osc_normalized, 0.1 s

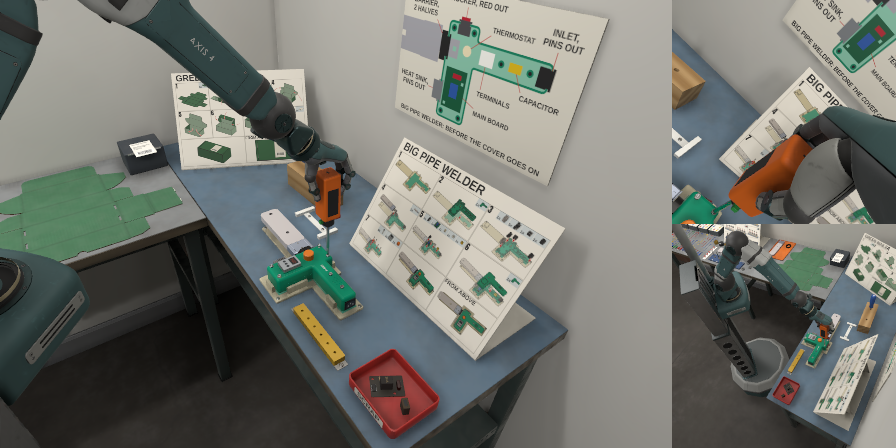R 482 -409 1031, 4 -4 -100, 70 -71 6, 36, tips 15 19 124, 21 70 125, 4 69 125. Base. Camera -263 -524 1520, 79 11 -61, 14 -99 1

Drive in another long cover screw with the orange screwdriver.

[0.000, 0.000, 0.005, 0.000, 0.000, 0.000, 0.57, 0.000, 0.000, 0.000, 0.000, 0.000, 0.000, 0.000, 0.000, 0.000, 0.000, 0.000, 0.000]
